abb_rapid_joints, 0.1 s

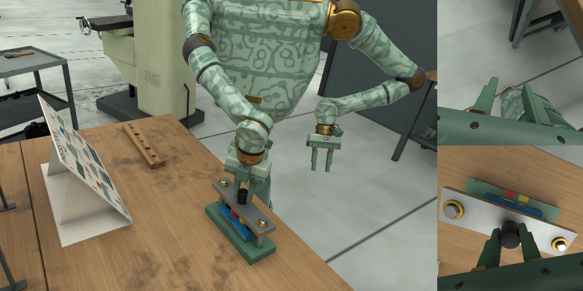R joints 77 -11 -113 41 118 -79 88, 498 42 137, 0 -1 -100, 20 98 -1, 27. L joints -12 64 -65 132 4 -82 -61, 171 280 65, 46 9 -88, 17 -99 -1, 39. Torso joints 512. Base. Camera 1174 89 699, -84 -16 -52, -23 97 8
T_ROB_R: MoveAbsJ [77.3,-11.5,-113.1,41.0,117.7,-78.7,88.1], vmax, fine, tool0;
T_ROB_R: g_MoveTo 27.3;
T_ROB_L: MoveAbsJ [-11.7,63.5,-64.9,132.0,3.5,-81.8,-60.7], vmax, fine, tool0;
T_ROB_L: g_MoveTo 38.7;
Set_torso [511.5];
Set_base [0.0,0.0,0.0];

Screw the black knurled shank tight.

T_ROB_R: MoveAbsJ [78.3,-11.8,-116.0,41.7,119.0,-76.8,115.7], vmax, fine, tool0;
T_ROB_R: g_MoveTo 22.5;
T_ROB_L: MoveAbsJ [-11.7,63.5,-64.9,132.0,3.6,-81.8,-60.8], vmax, fine, tool0;
